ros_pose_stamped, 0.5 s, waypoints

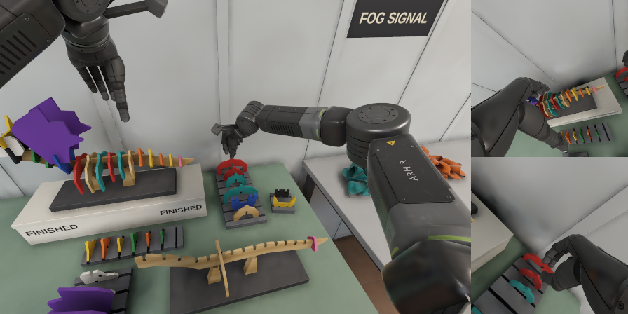R 668 -327 959, 5 0 -100, 100 -2 5, 13, tips 15 33 124, 24 61 125, 7 61 125, -10 40 66, -22 39 59. L 560 -30 1242, 0 0 -100, -100 0 0, 96, tips 15 12 123, 21 -106 124, 4 -106 125, -13 -107 122, -28 -104 102. Base. Head -27 35. Camera 86 -43 1419, 71 -37 -59, -46 -89 1
right_pose: {position: {x: 0.6682, y: -0.3267, z: 0.9592}, orientation: {x: 0.713, y: 0.701, z: 0.017, w: 0.016}}
right_gripper: {position: 0.0128}
right_thumb: {thumb_x: 0.0154, thumb_y: 0.0332, thumb_z: 0.1245}
right_index: {index_x: 0.0237, index_y: 0.0608, index_z: 0.1251}
right_middle: {middle_x: 0.0067, middle_y: 0.0611, middle_z: 0.1254}
right_ring: {ring_x: -0.0098, ring_y: 0.0399, ring_z: 0.0660}
right_little: {little_x: -0.0216, little_y: 0.0390, little_z: 0.0592}
left_pose: {position: {x: 0.5596, y: -0.0296, z: 1.2424}, orientation: {x: -0.708, y: 0.706, z: 0.000, w: 0.001}}
left_gripper: {position: 0.0960}
left_thumb: {thumb_x: 0.0151, thumb_y: 0.0120, thumb_z: 0.1231}
left_index: {index_x: 0.0211, index_y: -0.1057, index_z: 0.1242}
left_middle: {middle_x: 0.0040, middle_y: -0.1062, middle_z: 0.1253}
left_ring: {ring_x: -0.0125, ring_y: -0.1069, ring_z: 0.1215}
left_little: {little_x: -0.0281, little_y: -0.1044, little_z: 0.1022}
base: {forward: 0.0000, left: 0.0000, turn_left: 0.000}
head: {pan: -0.474, tilt: 0.609}

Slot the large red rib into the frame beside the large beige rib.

right_pose: {position: {x: 0.7126, y: -0.3540, z: 0.9172}, orientation: {x: 0.791, y: 0.611, z: 0.014, w: 0.023}}
right_thumb: {thumb_x: 0.0153, thumb_y: 0.0332, thumb_z: 0.1244}
right_index: {index_x: 0.0240, index_y: 0.0611, index_z: 0.1252}
right_middle: {middle_x: 0.0066, middle_y: 0.0603, middle_z: 0.1254}
right_ring: {ring_x: -0.0098, ring_y: 0.0398, ring_z: 0.0660}
right_little: {little_x: -0.0213, little_y: 0.0391, little_z: 0.0588}
left_pose: {position: {x: 0.5596, y: -0.0295, z: 1.2425}, orientation: {x: -0.708, y: 0.707, z: 0.001, w: 0.000}}
base: {forward: 0.0000, left: 0.0001, turn_left: 0.000}
